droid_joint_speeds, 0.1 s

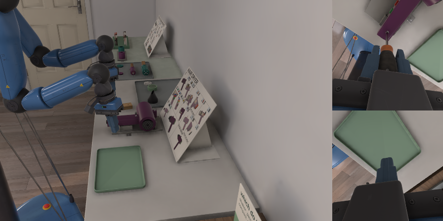R joints 33 -10 126 -1 -105 -70, 341 -391 186, 14 -11 -98, 58 -80 17, 0. L joints -44 25 86 0 -110 47, 439 -131 208, 1 -1 -100, 5 -100 1, 30. Torso joints 843. Base. Camera -22 -1294 802, 48 73 -49, 84 -55 1

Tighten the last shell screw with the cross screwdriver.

[0.00, 0.00, 0.01, 0.00, 0.00, 0.00, 1.00, -0.02, 0.00, 0.01, -0.05, -0.03, 2.20, 1.00, 0.000, 0.000, 0.000, 0.00]
